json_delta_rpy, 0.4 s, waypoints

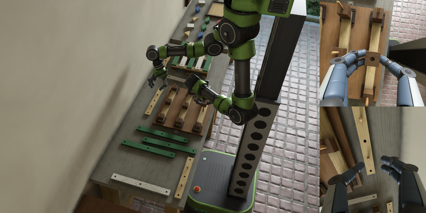R 505 -76 931, 18 5 -98, 98 -12 18, 37, tips 0 -27 145, 12 27 146, -12 27 147. L 197 -7 947, 3 -40 -92, -100 0 -3, 25, tips 0 21 143, 12 -21 146, -12 -22 145. Base. Camera 60 1356 2231, 20 -68 -70, -96 -29 0

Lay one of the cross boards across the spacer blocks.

{"right": {"position": {"x": 0.1, "y": 0.0, "z": 0.0}, "grip": 0.30, "thumb": {"thumb_x": 0.0, "thumb_y": 0.1, "thumb_z": -0.1}, "index": {"index_x": 0.0, "index_y": 0.1, "index_z": 0.0}, "middle": {"middle_x": 0.0, "middle_y": 0.1, "middle_z": 0.0}}, "left": {"position": {"x": -0.2, "y": 1.3, "z": -5.7}, "rotation": {"roll": 0.0, "pitch": 0.0, "yaw": 0.9}, "grip": 0.08, "thumb": {"thumb_x": 0.0, "thumb_y": -28.2, "thumb_z": -13.1}, "index": {"index_x": 0.0, "index_y": 25.3, "index_z": -10.6}, "middle": {"middle_x": 0.0, "middle_y": 25.7, "middle_z": -10.7}}, "base": {"forward": 0.0, "left": 0.1, "turn_left": 0.0}}
